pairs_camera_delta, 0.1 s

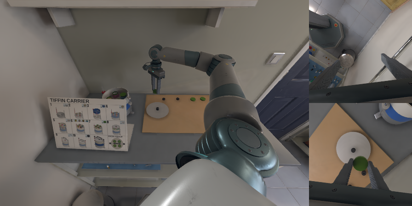R 10 -92 752, 0 76 65, -57 -54 62, 45. L -497 445 -98, 0 75 66, -71 46 -53, 128. Base. Head -45 41. Camera 1463, 0 -75 -66

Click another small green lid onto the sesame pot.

R: position x=-65 y=-27 z=+7 rotation rx=+0.5 ry=-0.1 rz=+0.1 grip=-10 | L: position x=+0 y=+0 z=+0 rotation rx=+0.1 ry=+0.0 rz=+0.0 | base forward=+0 left=+0 turn_left=+0.0
